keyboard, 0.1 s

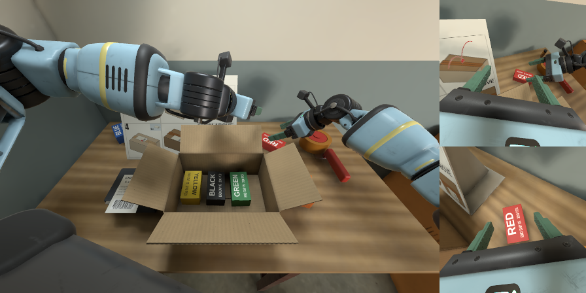R 222 376 473, -52 72 46, 66 0 75, 86. L 67 235 416, 48 50 73, 83 0 -55, 89. Base. Camera 465, 0 69 72, 100 0 0

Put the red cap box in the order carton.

R> a2 f12 w2 x7
